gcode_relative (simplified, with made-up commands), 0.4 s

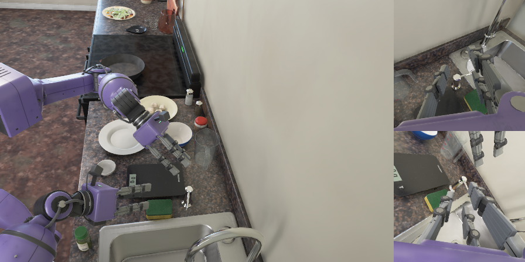R 545 169 170, 49 72 -48, 85 -28 45, 25. L 615 313 213, 82 -11 -56, 5 -96 26, 45. Camera 800 -252 906, -18 70 -68, 93 35 10

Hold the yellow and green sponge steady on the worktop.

T1 G91 G1 X7.1 Y34.4 Z-42.7 A-6.1 B-0.8 C2.2 S24.7
T2 G91 G1 X7.5 Y-3.0 Z-7.7 A-0.8 B1.1 C0.1 S45.3
